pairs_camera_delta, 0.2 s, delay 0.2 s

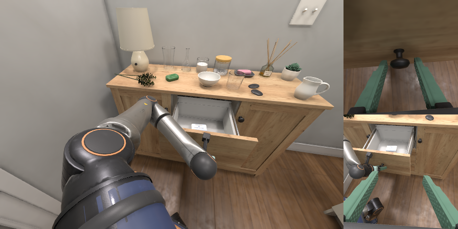R 312 73 109, -10 -4 99, 99 14 10, 80. L 129 186 560, 19 21 96, 98 7 -21, 47. Camera 593, 0 -76 -65

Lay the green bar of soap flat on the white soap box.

R: position x=+0 y=+0 z=+0 | L: position x=-1 y=-1 z=+2 rotation rx=-0.1 ry=+0.1 rz=+0.2 grip=+3
